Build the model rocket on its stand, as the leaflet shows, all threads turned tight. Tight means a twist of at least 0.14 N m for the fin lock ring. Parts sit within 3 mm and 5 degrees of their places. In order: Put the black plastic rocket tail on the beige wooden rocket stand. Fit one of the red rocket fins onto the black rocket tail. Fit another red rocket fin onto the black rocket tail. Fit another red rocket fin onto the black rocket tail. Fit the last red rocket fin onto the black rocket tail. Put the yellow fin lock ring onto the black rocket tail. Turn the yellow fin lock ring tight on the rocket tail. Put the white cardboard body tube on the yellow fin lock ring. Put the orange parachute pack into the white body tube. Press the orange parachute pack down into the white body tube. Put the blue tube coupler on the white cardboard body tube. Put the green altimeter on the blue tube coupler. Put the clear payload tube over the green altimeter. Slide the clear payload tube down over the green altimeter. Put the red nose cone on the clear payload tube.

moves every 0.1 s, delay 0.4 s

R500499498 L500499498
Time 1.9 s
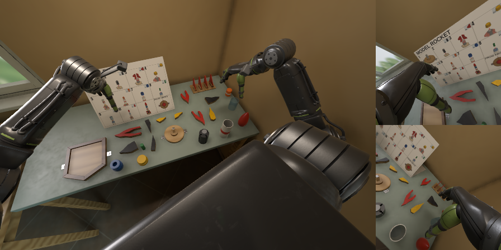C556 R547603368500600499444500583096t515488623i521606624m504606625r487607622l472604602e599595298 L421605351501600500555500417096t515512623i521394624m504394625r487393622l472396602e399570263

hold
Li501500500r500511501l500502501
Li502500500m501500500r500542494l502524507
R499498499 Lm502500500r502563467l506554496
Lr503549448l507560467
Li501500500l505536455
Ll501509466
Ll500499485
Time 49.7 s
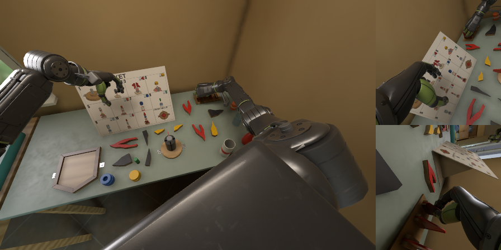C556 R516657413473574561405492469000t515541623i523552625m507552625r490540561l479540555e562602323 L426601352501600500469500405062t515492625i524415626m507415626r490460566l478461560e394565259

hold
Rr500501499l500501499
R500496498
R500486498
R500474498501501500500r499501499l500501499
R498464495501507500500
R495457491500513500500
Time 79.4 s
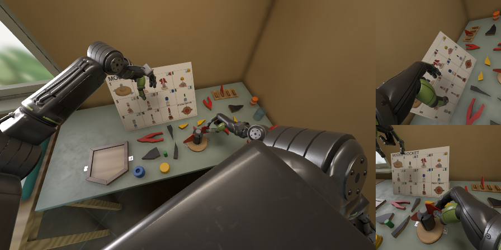C556 R522637337428569497483487598000t514540623i523551625m507551625r490543556l478542551e594605247 L459600360501600499469500405062t515492625i524415626m507415626r490460566l478461560e410562274

R499510499
R500508499
R500505499
R499502499t501533482i496483491m497481488
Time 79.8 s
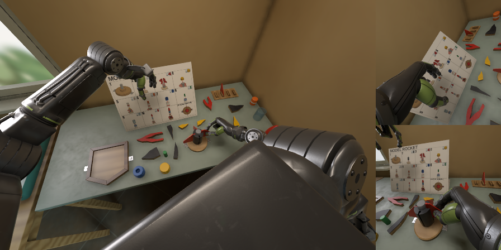C556 R522645337428569497483487598000t514540623i523551625m507551625r490543556l478542551e594606247 L459600360501600499469500405062t515492625i524415626m507415626r490460566l478461560e410562274

hold
hold
Ri495484492
hold
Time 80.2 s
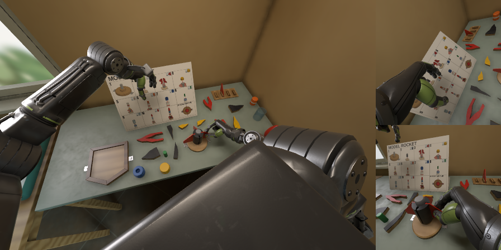C556 R522649337428569497483487598000t514540623i523551625m507551625r490543556l478542551e593607248 L459600360501600499469500405062t515492625i524415626m507415626r490460566l478461560e410562274

hold
Rt500518493i498492497m499490495
Rt501500500i501500500m500499500
Rt500498500i500502500m500502500
Rt499497500i500504500m500504500
Rt499491500i500511500m500514500r500499502l500499501
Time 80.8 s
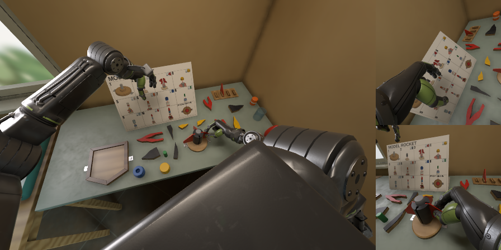C556 R522649337428570497483487598000t515540623i524551625m507551625r490543556l478542551e593607248 L459600360501600499469500405062t515492625i524415626m507415626r490460566l478461560e410562274

Rt500488500i500512500m499514499r500500504l500499504
Rt500494500m499509499r500499504l500499503
Rm499502500r500497504l501499505
R501493499r500498504l501499504
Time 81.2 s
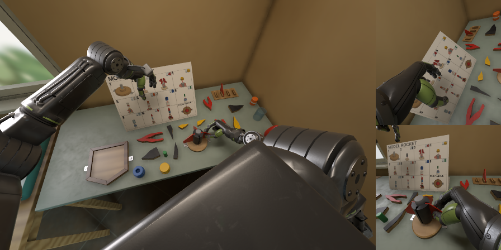C556 R522649337428569497483487598002t515536624i524554625m507554626r490543556l478542551e593607248 L459600360501600499469500405062t515492625i524415626m507415626r490460566l478461560e410562274

R500484499r500499505l501499504
R500475498t500500501l500500502
R500469498l500500501
R502470504500503499500e498501498
